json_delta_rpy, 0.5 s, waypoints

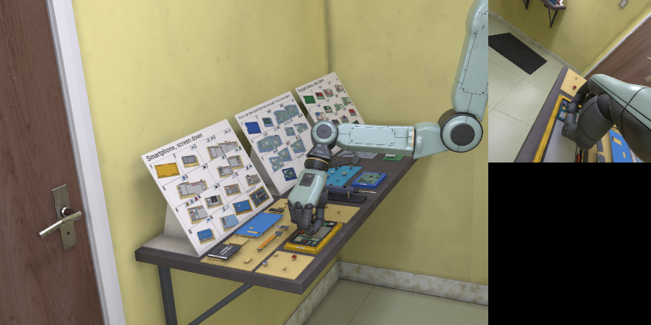R 461 266 29, -1 -1 -100, 8 100 -1, 0, tips 22 46 129, 25 66 131, 8 54 76, -13 51 68. Base. Camera -142 1501 649, 52 -80 -29, -85 -52 -9

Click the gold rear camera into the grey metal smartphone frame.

{"arm": {"position": {"x": -6.0, "y": 22.1, "z": -5.3}, "rotation": {"roll": 0.6, "pitch": -0.1, "yaw": 0.0}, "grip": 0.01, "thumb": {"thumb_x": 0.5, "thumb_y": 3.8, "thumb_z": -1.7}, "index": {"index_x": 0.6, "index_y": -3.7, "index_z": -1.9}, "middle": {"middle_x": 0.1, "middle_y": -1.0, "middle_z": 0.8}, "ring": {"ring_x": 0.0, "ring_y": 0.0, "ring_z": -0.1}}, "base": {"forward": -0.4, "left": 0.0, "turn_left": 0.0}}
